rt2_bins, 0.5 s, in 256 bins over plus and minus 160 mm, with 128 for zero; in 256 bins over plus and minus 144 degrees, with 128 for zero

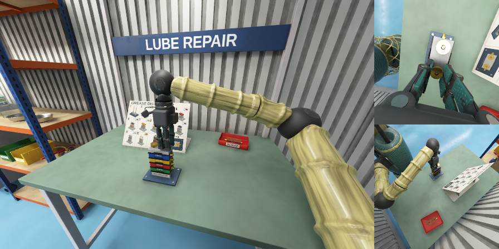R 585 69 173, -1 1 -100, 95 -31 -1, 25. Base. Camera 143 -3 434, 93 -2 -38, -3 -100 0

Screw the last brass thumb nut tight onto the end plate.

0 128 128 128 128 128 108 221 128 128 128
